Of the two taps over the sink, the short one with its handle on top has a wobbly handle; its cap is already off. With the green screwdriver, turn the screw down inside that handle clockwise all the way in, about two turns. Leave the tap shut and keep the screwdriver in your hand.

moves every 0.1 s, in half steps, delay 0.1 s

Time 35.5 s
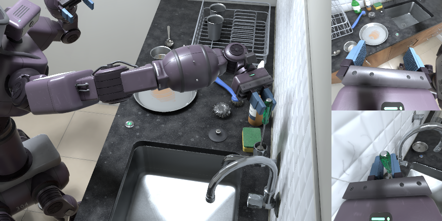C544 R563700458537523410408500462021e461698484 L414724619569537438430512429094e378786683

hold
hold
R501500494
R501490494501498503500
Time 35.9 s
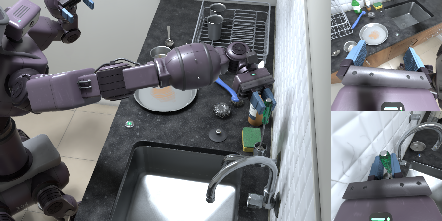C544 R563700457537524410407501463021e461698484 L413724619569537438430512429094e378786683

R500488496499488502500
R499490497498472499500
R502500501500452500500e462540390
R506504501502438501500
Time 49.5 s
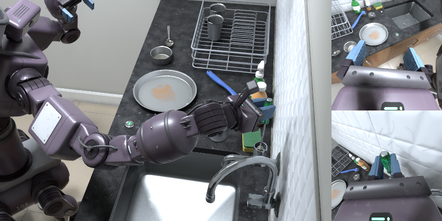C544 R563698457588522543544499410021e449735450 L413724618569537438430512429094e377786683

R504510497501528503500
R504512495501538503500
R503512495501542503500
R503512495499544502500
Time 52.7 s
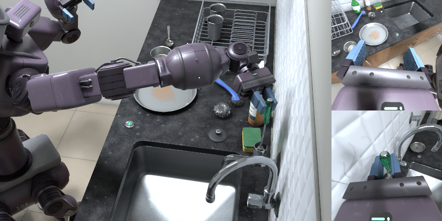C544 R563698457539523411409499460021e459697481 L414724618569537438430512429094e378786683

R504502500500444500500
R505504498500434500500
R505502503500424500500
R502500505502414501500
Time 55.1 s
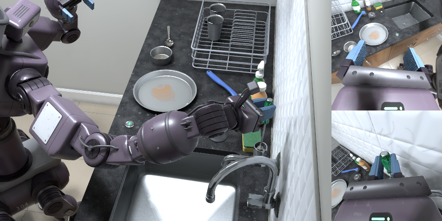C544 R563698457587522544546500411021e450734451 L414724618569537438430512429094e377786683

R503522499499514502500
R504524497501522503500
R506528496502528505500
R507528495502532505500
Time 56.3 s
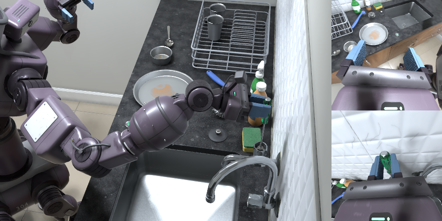C544 R562699458597520489489499401021e444734446 L413724619569537438430512429094e377786683

R508524493504534506500
R506526492505534504500
R506526492503536504500
R506526492503536504500
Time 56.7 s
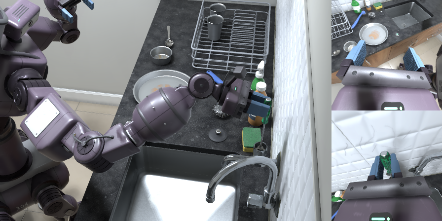C544 R562699458593519468467499405021e446730448 L413724619569537438430512429094e377786683

R508524493504534506500
R508526493505534504500
R506526492505534504500
R505526494505536504500
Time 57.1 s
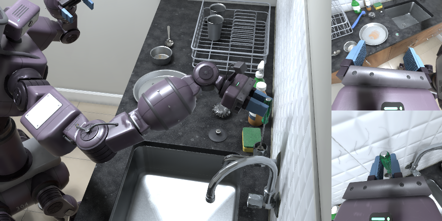C544 R563699458582520446445499417021e449722452 L413724619569537438430512429094e377786683

R506526492505536504500
R505526494505536504500
R506526492505534504500
R506526492505534504500
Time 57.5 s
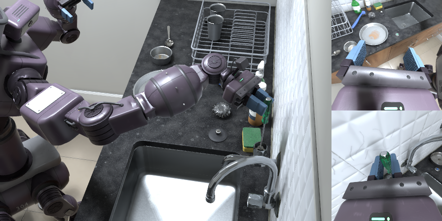C544 R563699458567520429428499431021e452710460 L413724619569537438430512429094e377786683

R504526491505536503500
R503526490505536503500
R504526493505536503500
R504526493505530503500
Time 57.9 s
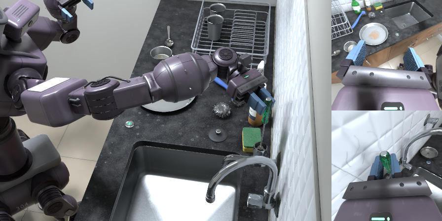C544 R563699458552520417415500447021e456700473 L413724619569537438430512429094e377786683

R504524493505522503500
R504524491505516503500
R504524491505514503500
R505506498500498500500 L505502498
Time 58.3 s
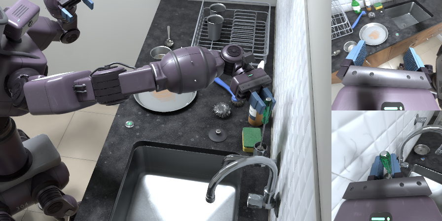C544 R563700458543520412410500456021e459697480 L413724619569537438430512429094e377786683

hold
hold
hold
hold
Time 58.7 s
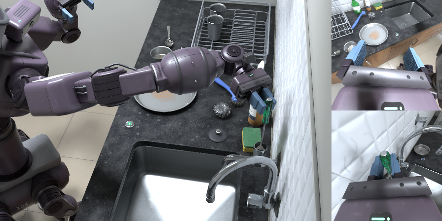C544 R563700458545520413411500454021e458698478 L413724618569537438430512429094e378786683

hold
R503514499
R504518500498502499500
R504522500500504500500
R506522496502508501500
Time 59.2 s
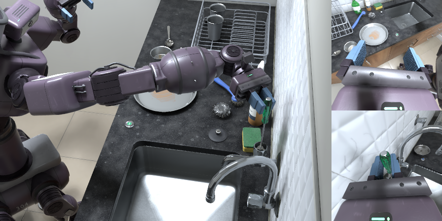C544 R563700459544519412411500455021e458697479 L413724619569537438430512429094e377786683

R506524496502512501500
R507524495502516501500
R505524494504516502500
R505524494505516503500
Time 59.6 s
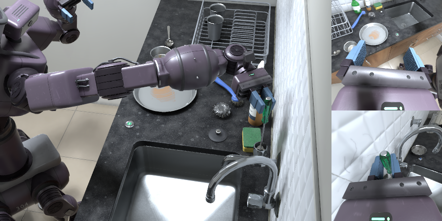C544 R563700459537517409407500463021e461697485 L413724619569537438430512429094e377786683

hold
hold
hold
R505520494
R505504494
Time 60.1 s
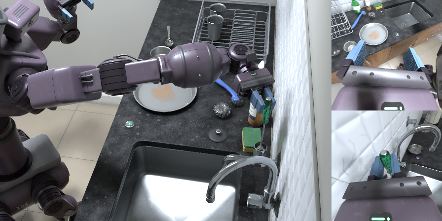C544 R563700459533517407406500466021e462698488 L413724619569537438430512429094e377786683

R505488494505498503500
R505484494506488501500
R501486494505472498500
R501498494504454500500e458522386
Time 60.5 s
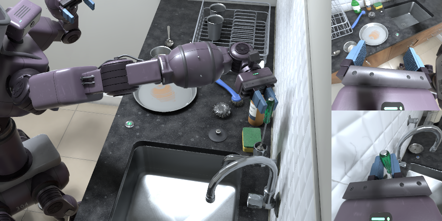C544 R564698458537521410408500462021e459696483 L414724618569537438430512429094e378786683

R504508497502440501500
R506508501500434500500
R506504505500426500500
R505500504500420500500e468630411
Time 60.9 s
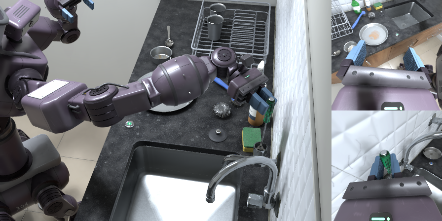C544 R564697457570522432430501429021e451713458 L414724618569537438430512429094e377786683

R502504501500416500500
R501502498498422499500
R500500500500426500500
R501500503500430500500
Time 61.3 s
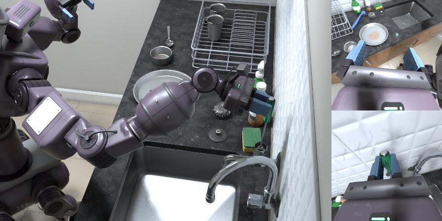C544 R563697457596522484483500401021e446732448 L414724618569537438430512429094e378786683

R501504503500434500500
R501504503501436498500
R500504504500438500500
R498502504501444498500
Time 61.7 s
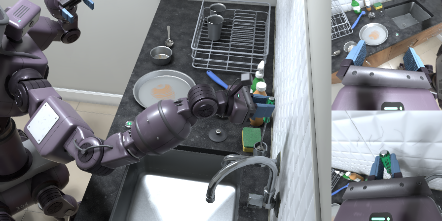C544 R563697457594522526526501404021e447735448 L414724618569537438430512429094e377786683

R500500504499454497500
R498500504498470499500
hold
R499502502500498500500
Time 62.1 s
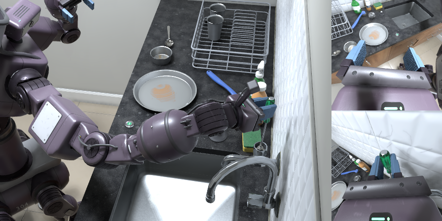C544 R563697457586521546547500412021e450732452 L414724618569537438430512429094e377786683

hold
hold
hold
R502500501
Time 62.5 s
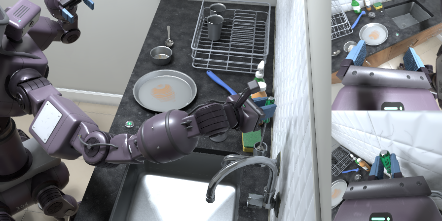C544 R563697457586521546547500412021e450733451 L414724618569537438430512429094e377786683

R504502502
hold
R501502503
hold
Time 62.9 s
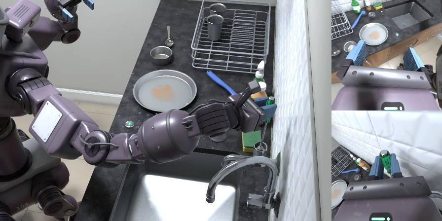C544 R563697457587521545546500411021e450732452 L414724618569537438430512429094e377786683

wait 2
R500504500
R500510500
R500514500
R503516499500504500500
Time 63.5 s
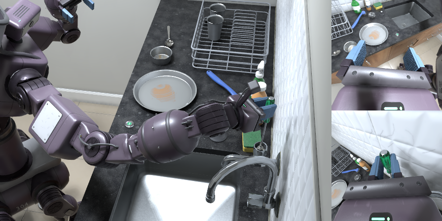C544 R563698457587521545546500411021e450734451 L414724618569537438430512429094e377786683

R503518499499508502500
R503522499499514502500
R504526495501520503500
R505528494502528505500
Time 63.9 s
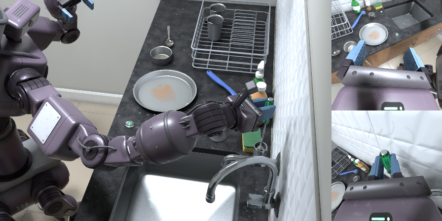C544 R563698458590520539540499409021e448736449 L413724619569537438430512429094e377786683

R508528493501532507500
R508526493501534507500
R506526492501534507500
R507526490501534507500
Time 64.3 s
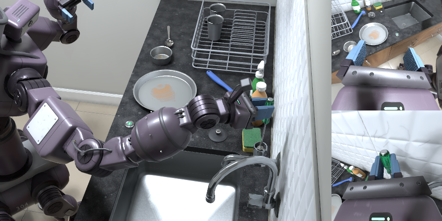C544 R563699458596519520521500402020e444736446 L413725619569537438430512429094e377787683

R507524490501534507500
R507524490501536507500
R506524492501536507500
R506524492501536507500
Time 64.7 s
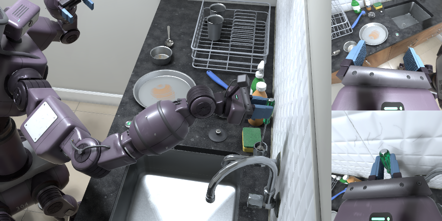C544 R563699458598518499499500400019e444734446 L413724619569537438430512429094e377786683

R506524492501536507500
R504504500500494500500 L504502500
hold
R503504495
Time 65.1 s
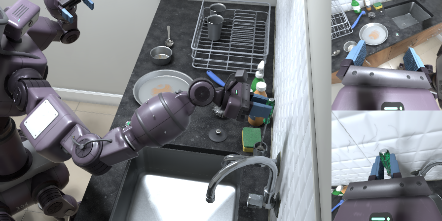C544 R564699458598519492492499400019e444734446 L414725619569537438430512429094e377787683

L500498500
R503504499
hold
R503510499500502500500
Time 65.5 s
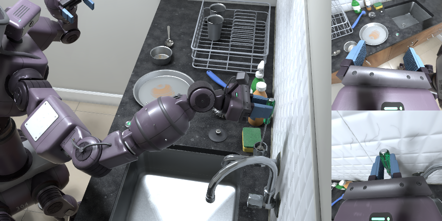C544 R564699458598519494494500400018e444734446 L414724618569537438430512429094e377786683

R503518499500504500500
R503522499500506500500
R505526498502506501500 L503502499
R508528497501510503500
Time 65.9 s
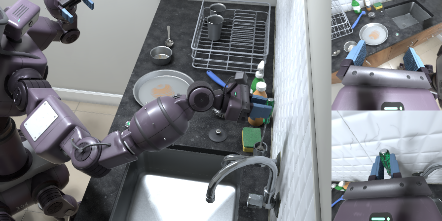C544 R563699458598517491491499400018e443734446 L413724619569537438430512429094e377786683

R509528495503514504500
R509530495505518504500
R510530494505516504500
R510528494505512504500
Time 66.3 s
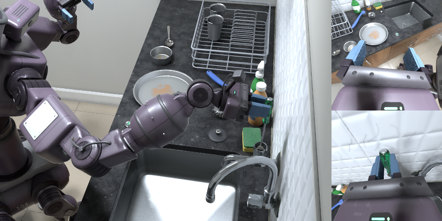C544 R563699459597516482482498402019e444734446 L413725619569537438430512429094e377787683

hold
hold
hold
R510512494507502508500
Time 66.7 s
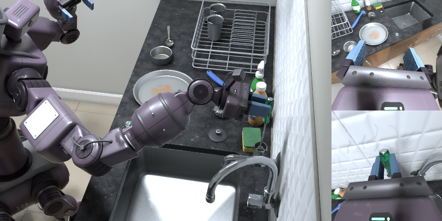C544 R563699459597515480480498402019e444733446 L413725619569537438430512429094e377787683

R511496492
R508484493
R502472496
R495462502
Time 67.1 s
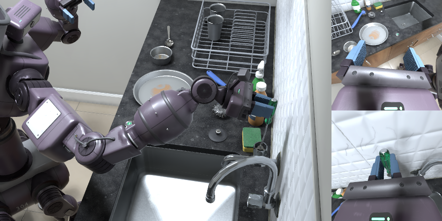C544 R565697457596519480479500402019e446730448 L414724618569537438430512429094e378786683

R492464503
R482468505
R471466506
R451466509
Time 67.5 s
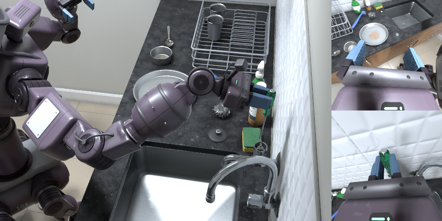C544 R560688458596519480479500402019e446729448 L414724618569537438430512429094e377786683

R436470513
R426478515
R421482515
R426488515
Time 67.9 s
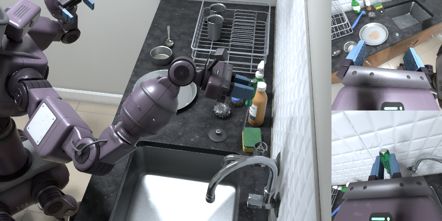C544 R544683461596519480480500402019e443735445 L414724618569537438430512429094e377786683

R435492515
R450496511
R465498507
R482502505
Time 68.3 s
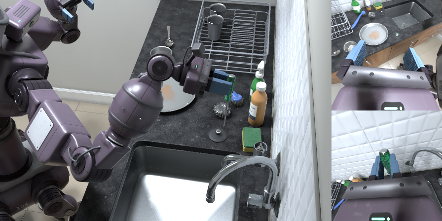C544 R535682463596519480479500402019e441740444 L414724618569537438430512429094e377786683

R495502502
hold
hold
hold
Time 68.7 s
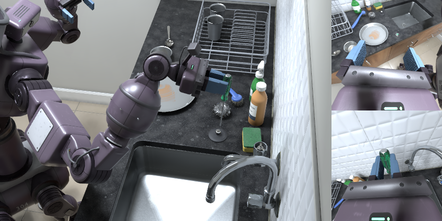C544 R535682463596519480479500402019e441740443 L414724618569537438430512429094e377786683

hold
hold
hold
hold
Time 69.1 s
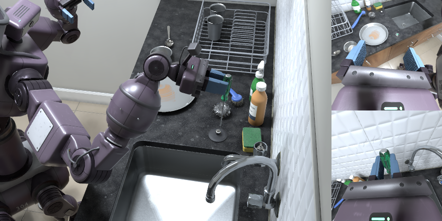C544 R535683463596519480479500402019e441740443 L414724618569537438430512429094e377786683

hold
hold
hold
hold
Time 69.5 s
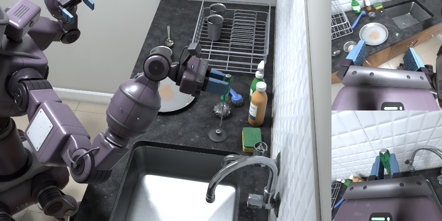C544 R535683463596519480479500402019e441740443 L414724618569537438430512429094e377786683

done
